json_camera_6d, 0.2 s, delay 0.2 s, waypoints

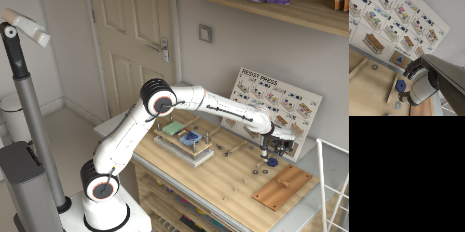R 413 163 1733, 5 83 56, 80 -37 47, 56, tips 21 28 177, 33 105 178, 9 105 178, -14 57 93, -30 56 85. Base. Camera 1185, -5 -83 -56
{"arm": {"position": [0.413, 0.163, 1.733], "rotation": [-0.594, -0.423, 0.685, 0.803, -0.368, 0.469], "gripper": 0.056, "thumb": [0.021, 0.028, 0.177], "index": [0.033, 0.105, 0.178], "middle": [0.009, 0.105, 0.178], "ring": [-0.014, 0.057, 0.093], "little": [-0.030, 0.056, 0.085]}, "base": [0.000, 0.000, 0.000]}

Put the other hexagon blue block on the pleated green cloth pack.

{"arm": {"position": [0.414, 0.182, 1.745], "rotation": [-0.597, -0.422, 0.682, 0.800, -0.375, 0.468], "gripper": 0.057, "thumb": [0.021, 0.027, 0.177], "index": [0.033, 0.105, 0.178], "middle": [0.009, 0.105, 0.178], "ring": [-0.014, 0.058, 0.093], "little": [-0.031, 0.056, 0.084]}, "base": [0.000, 0.000, 0.000]}
